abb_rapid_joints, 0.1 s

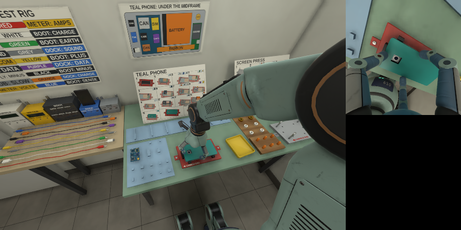R joints -4 2 128 -1 38 95, 335 21 846, 0 0 -100, -1 -100 0, 79, tips 0 -46 146, 42 23 147, -43 23 147. Torso joints 145. Base. Head -14 46. Camera 62 190 1396, 68 -17 -72, -25 -97 0
MoveAbsJ [-3.6,2.5,127.6,-1.4,38.3,95.0], vmax, fine, tool0;
g_MoveTo 78.8;
Set_thumb [0.0,-45.8,146.4];
Set_index [42.0,22.7,146.6];
Set_middle [-42.8,23.1,146.7];
Set_torso [144.6];
Set_base [0.0,0.0,0.0];
Set_head [-14.2,45.7];

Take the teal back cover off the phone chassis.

MoveAbsJ [-3.6,2.0,127.4,-1.4,38.9,94.9], vmax, fine, tool0;
g_MoveTo 64.0;
Set_thumb [0.0,-29.5,142.9];
Set_index [16.5,10.5,140.1];
Set_middle [-16.3,10.0,140.1];
